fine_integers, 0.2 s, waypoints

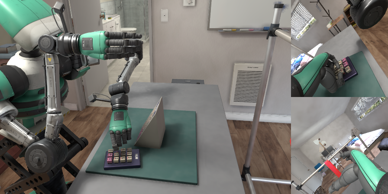R 498 8 440, 55 83 -13, 84 -53 15, 96, tips 15 -12 123, 21 106 124, 4 106 125, -13 107 122, -28 104 102. L 446 -33 52, 7 -14 -99, -47 87 -15, 5, tips 18 -32 107, 19 -60 108, 7 -45 64, -10 -42 57, -22 -41 52. Camera 837 -592 575, -39 81 -43, 91 42 -4
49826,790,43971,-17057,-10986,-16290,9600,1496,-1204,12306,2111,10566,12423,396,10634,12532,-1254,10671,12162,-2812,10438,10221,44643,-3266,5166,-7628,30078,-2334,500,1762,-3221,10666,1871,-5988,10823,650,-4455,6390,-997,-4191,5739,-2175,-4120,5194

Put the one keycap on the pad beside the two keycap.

49811,783,43981,-17056,-10987,-16291,9600,1492,-1201,12307,2113,10562,12425,393,10631,12533,-1256,10666,12164,-2813,10435,10223,44589,-3209,4732,-7841,30236,-2586,0,1780,-3617,10455,1938,-5504,10602,652,-4464,6392,-1047,-4145,5794,-2140,-4123,5182
